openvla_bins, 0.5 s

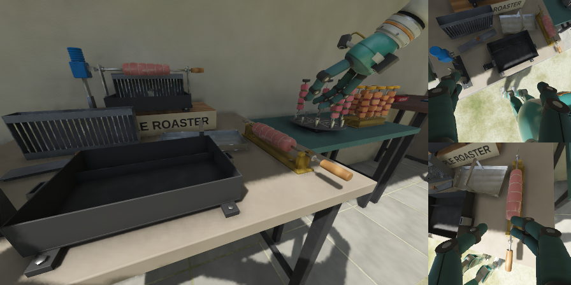R 262 -112 384, -50 60 63, 83 12 54, 39, tips 0 -29 145, 12 27 146, -12 27 146. L -349 -226 -3, 18 66 73, 98 -7 -19, 126, tips 0 75 145, 12 -74 147, -12 -74 147. Base. Head 0 24. Camera 1056, 0 -91 -41

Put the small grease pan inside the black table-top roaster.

155 146 171 100 188 111 86 128 128 128 128 128 128 128 128 128 128 128 128 128 128 128 255 128 128 128 128 128 128 128 128 128 128 128 128 128 128
